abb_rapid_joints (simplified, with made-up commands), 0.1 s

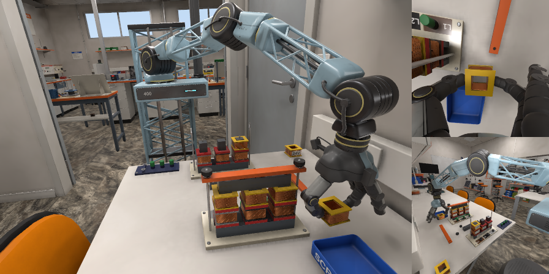R joints -39 76 -23 46 28 68 -78, 822 462 66, -10 0 -99, -13 99 1, 50, tips 0 -39 166, 30 108 170, 0 34 165, -30 106 171. Torso joints 535. Camera 1231 133 430, -94 7 -34, 9 99 -6
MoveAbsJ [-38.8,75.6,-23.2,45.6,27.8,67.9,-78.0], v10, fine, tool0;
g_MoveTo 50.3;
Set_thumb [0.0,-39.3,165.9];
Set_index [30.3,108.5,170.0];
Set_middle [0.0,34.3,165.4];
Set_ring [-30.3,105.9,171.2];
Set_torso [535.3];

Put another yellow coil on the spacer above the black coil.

MoveAbsJ [-39.5,70.7,-24.5,48.2,27.6,70.8,-78.4], v400, fine, tool0;
g_MoveTo 35.3;
Set_thumb [0.0,-29.1,162.3];
Set_index [30.3,107.8,170.6];
Set_middle [0.0,19.3,159.5];
Set_ring [-30.3,101.9,173.2];
Set_torso [536.2];
